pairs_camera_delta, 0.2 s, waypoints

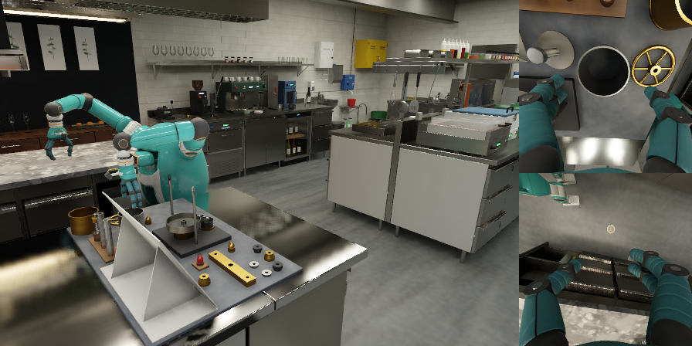R -1019 -91 1760, -1 96 29, -56 24 -79, 67, tips 0 -43 145, 12 42 146, -12 41 147. L -516 106 1369, 1 95 30, -65 -22 72, 115, tips 0 67 145, 12 -66 146, -12 -65 146. Base. Camera 658, 0 -95 -30

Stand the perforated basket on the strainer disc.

R: position x=+0 y=+0 z=+1 rotation rx=+0.4 ry=-0.3 rz=-0.2 grip=+1 thumb thumb_x=+0 thumb_y=+0 thumb_z=+0 index index_x=+0 index_y=+0 index_z=+0 middle middle_x=+0 middle_y=+0 middle_z=+0 | L: position x=-2 y=+23 z=-1 rotation rx=-0.1 ry=+0.0 rz=+0.0 grip=+1 thumb thumb_x=+0 thumb_y=+1 thumb_z=+0 index index_x=+0 index_y=+0 index_z=+1 middle middle_x=+0 middle_y=+0 middle_z=+1 | base forward=+0 left=+0 turn_left=+0.0
